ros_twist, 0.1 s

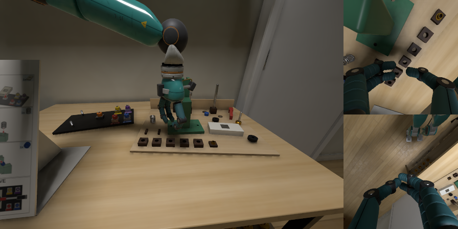R 332 -272 336, 0 1 -100, 0 100 1, 0, tips 0 -7 145, 12 3 146, -12 3 146. L 436 247 75, 0 1 -100, -41 -91 -1, 19, tips 0 18 129, 12 -17 131, -12 -17 130. Base. Head 37 26. Camera 181 55 268, 72 54 -44, 60 -80 0

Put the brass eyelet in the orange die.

right_twist: {linear: {x: 0.000, y: 0.000, z: 0.000}, angular: {x: 0.00, y: 0.00, z: 0.00}}
right_gripper: {position: 0.000}
right_thumb: {thumb_x: 0.000, thumb_y: 0.000, thumb_z: 0.000}
right_index: {index_x: 0.000, index_y: 0.000, index_z: 0.000}
right_middle: {middle_x: 0.000, middle_y: 0.000, middle_z: 0.000}
left_twist: {linear: {x: 0.062, y: -0.224, z: -0.013}, angular: {x: 0.00, y: 0.04, z: -0.03}}
left_gripper: {position: 0.019}
left_thumb: {thumb_x: 0.000, thumb_y: 0.000, thumb_z: 0.000}
left_index: {index_x: 0.000, index_y: 0.000, index_z: 0.000}
left_middle: {middle_x: 0.000, middle_y: 0.000, middle_z: 0.000}
cmd_vel: {linear: {x: 0.000, y: 0.000}, angular: {z: 0.00}}
head: {pan: 0.00, tilt: 0.00}
